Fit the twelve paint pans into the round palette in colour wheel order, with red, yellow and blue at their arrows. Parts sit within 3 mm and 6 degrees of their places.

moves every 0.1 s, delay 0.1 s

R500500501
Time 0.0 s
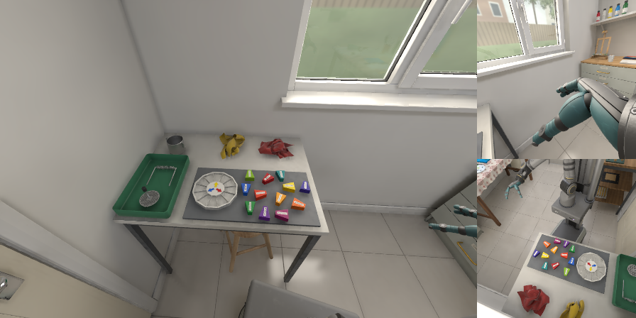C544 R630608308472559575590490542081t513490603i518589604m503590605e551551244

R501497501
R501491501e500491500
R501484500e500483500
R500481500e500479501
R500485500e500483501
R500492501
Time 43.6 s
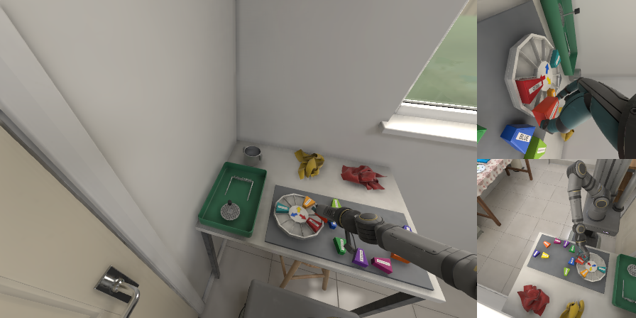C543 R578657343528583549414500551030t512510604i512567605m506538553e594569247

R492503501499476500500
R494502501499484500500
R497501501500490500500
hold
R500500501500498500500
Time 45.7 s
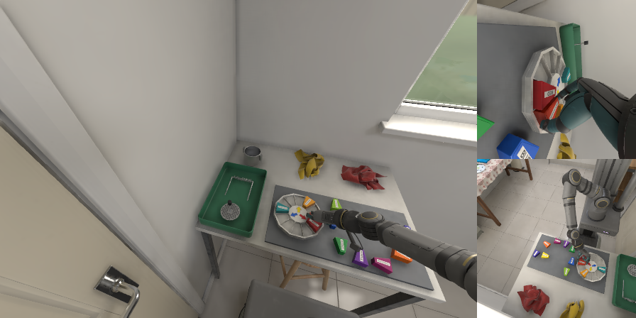C543 R575665343516583554404500528030t512510604i512567605m506538553e600577251

hold
hold
Rt500513498i502487498
R500501501t500505500i501495500
Rt500499500i500501500
Rt500499500
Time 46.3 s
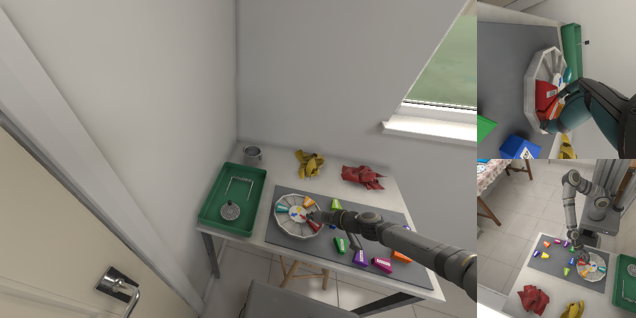C543 R575665343516583554404500528032t512509604i513569605m506538553e600577251

R500500500t500499500i499502500
Rt500498500i499502500
Rt500495500i500505500m500500501
Rm500499504
Rt501497500m500500505
R500497500t501499500m500500505
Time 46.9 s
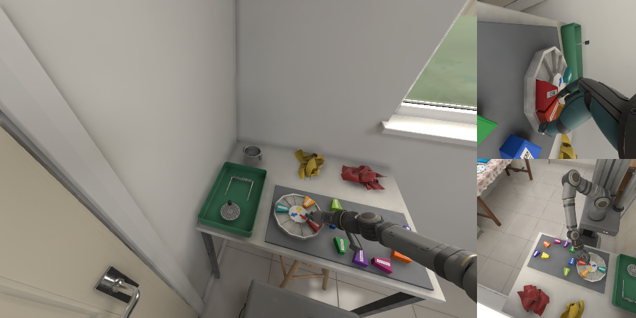C543 R575665343516583554404500528039t512504604i512574605m506537555e600577251

R500491500m500500505
R503486500500501500500
R508483499500504500500m499499503
R518484498500511500500
R531487495501520500500m500500501
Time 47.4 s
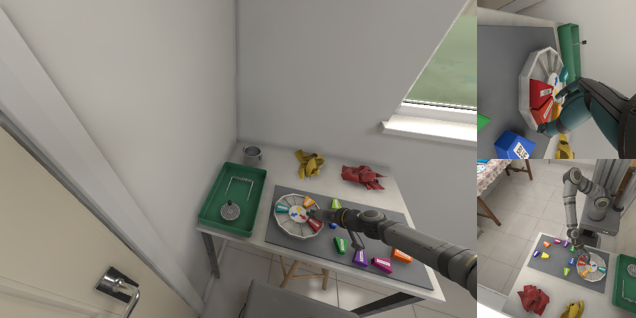C543 R577661343517583553405500531039t513503604i512574605m505537562e597573249

R543490494501528500500
R552492492501534500500
R557493492501536499500
R559494492500538499500
R560495492500538499500
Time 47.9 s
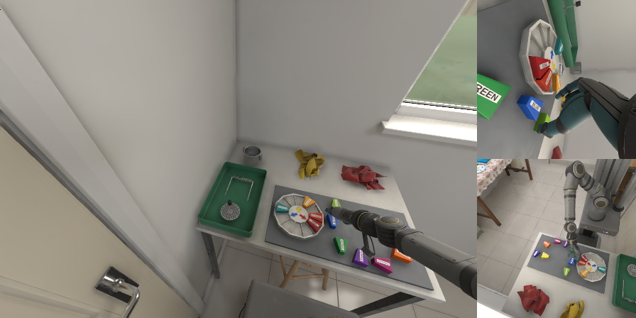C543 R598657339539582541428500569039t513503604i512574605m505537562e594569241

R560495492500538499500
R560496493501538499500e494493509
R560498493500538498500e496495515
R560500493500538498500
R560501493500538498500
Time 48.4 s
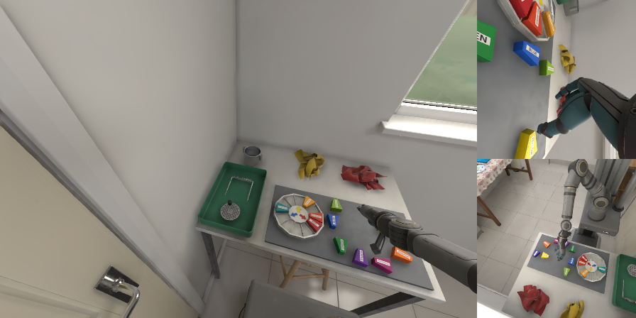C543 R624655335556582514477500597039t513503604i512574605m505537562e591566246

R560502493500538499500
R559502494500537499500e505508530
R555502494499534499500e509513527
R546503495499529499500
R535503496499522499500
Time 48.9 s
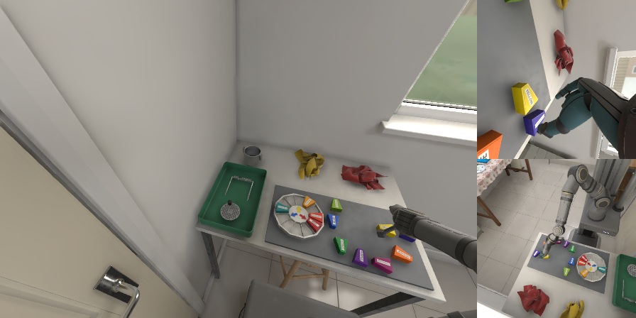C543 R650656331556581482531500595039t513503604i512574605m505537562e593569257

R522503498500514499500
R512501499500507499500
R506500501500503499500
hold
R501500501500501500500
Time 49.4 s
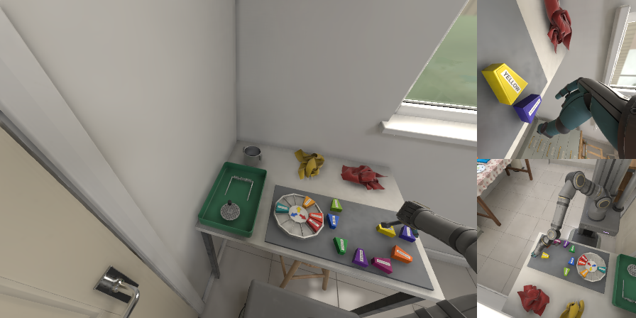C543 R658657329553581473547500588039t513503604i512574605m505537562e595572260

R500500500
hold
hold
R500508500t500502500i501498500
R500516501t500507500i501494500m500500499
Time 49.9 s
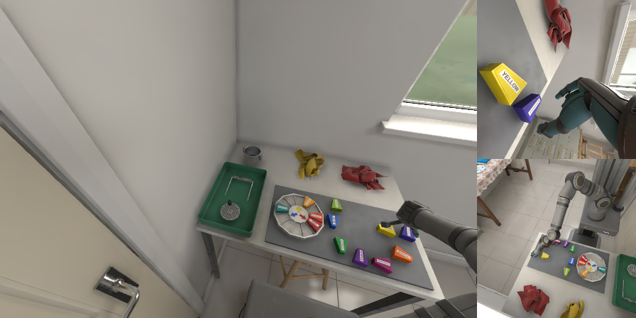C543 R658657329552581472547500588039t513504604i513574605m505537562e595573260

R500522501t500501500i500499500m499500500
R500521501499501500500t500506500i500495500m500500499
R500518500t500501500i500499500m500500501
R500514500t500503500i500497500m501500500
R500510500t500508499i500491499m500500499
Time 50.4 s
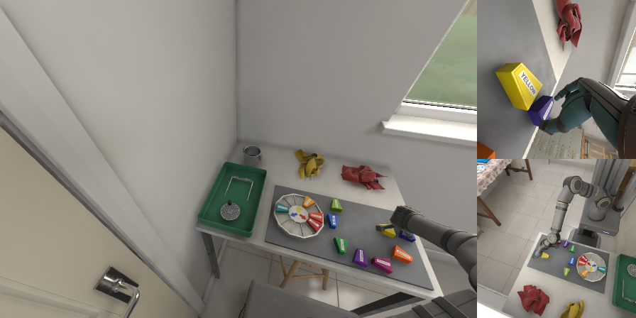C543 R658666329552580471548500588032t513509604i513569605m505537562e598577263

Rt501509499m500500497
Rt501511499i501489499
R500502500t502513499i502488499m500500497
Rt502514499i502487499m500500497
Rt502515498i501486498
Rt503516498i502485498m500500497
R500501500
R500494500e500498496
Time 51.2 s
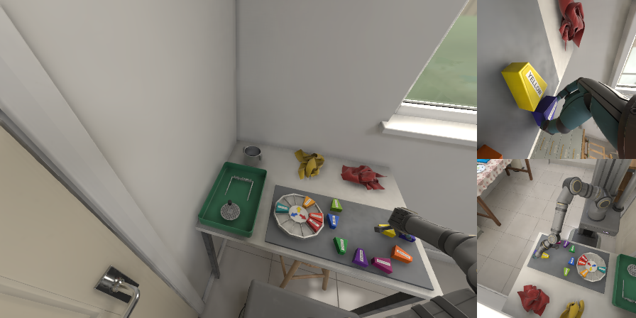C543 R658667329552580471548500588029t512510604i512567605m505537556e599578263

R500486501t502516498i501484497m500500498
R498476501
R495470501
R484475501500501500500
R472483502500502500500
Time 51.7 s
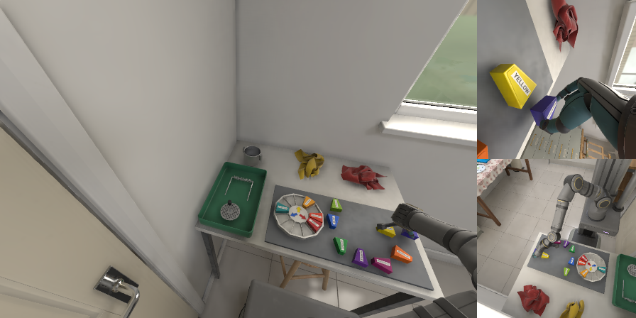C543 R657659330552580471548500588029t513510604i512567605m505537554e595572261

R455491504500504500500i502485498m500501499e484484502
R443493505500505500500e483484505
R436495506500506500500e481485508
R433495506500506500500e481486511
R432497506500506500500
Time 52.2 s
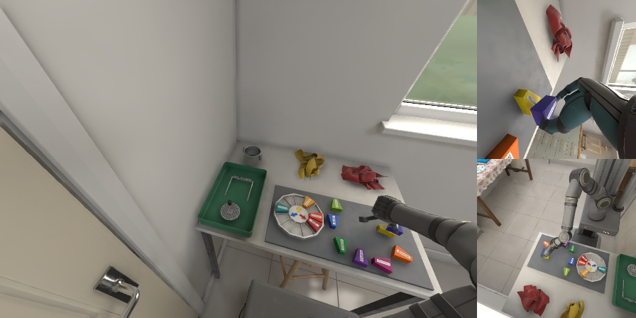C543 R635655331550581468553500585030t513510604i512567605m505538553e587565263

R432497505499506500500
R432498505499506500500
R432499505499506500500e486498520
R432500506500506501500e489502522
R432501506500506501500e490506525
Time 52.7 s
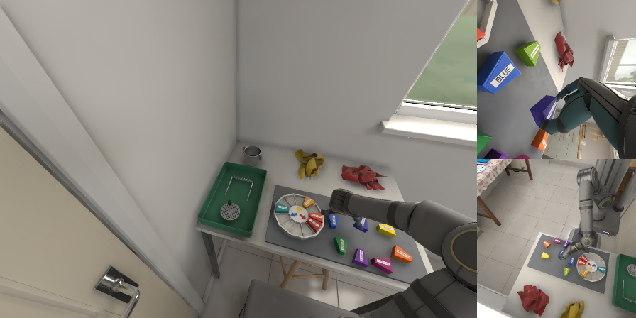C543 R605654333548580464561500579030t513510604i512567605m505538553e580563271

R433502506500506500500
R433503505499506500500
R432504505499506500500
R432504505499506501500t500517498
R434505505500506500500e480519536
